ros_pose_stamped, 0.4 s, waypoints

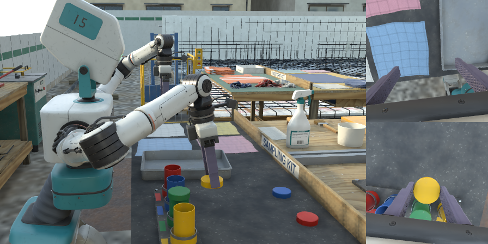R 431 -342 149, 18 0 -98, 0 -100 0, 60. L 348 293 228, 0 0 -100, 0 -100 0, 128. Base. Camera 232 -1326 558, 12 96 -24, 99 -12 0
right_pose: {position: {x: 0.4309, y: -0.3416, z: 0.1489}, orientation: {x: -0.996, y: -0.002, z: -0.088, w: 0.002}}
right_gripper: {position: 0.0598}
left_pose: {position: {x: 0.3476, y: 0.2927, z: 0.2278}, orientation: {x: 1.000, y: 0.001, z: 0.000, w: 0.001}}
left_gripper: {position: 0.1280}
base: {forward: 0.0000, left: 0.0000, turn_left: 0.000}

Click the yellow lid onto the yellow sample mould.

right_pose: {position: {x: 0.3795, y: -0.3974, z: 0.1473}, orientation: {x: -0.996, y: -0.002, z: -0.086, w: 0.000}}
right_gripper: {position: 0.0529}
left_pose: {position: {x: 0.3477, y: 0.2927, z: 0.2278}, orientation: {x: 1.000, y: 0.001, z: 0.000, w: 0.000}}
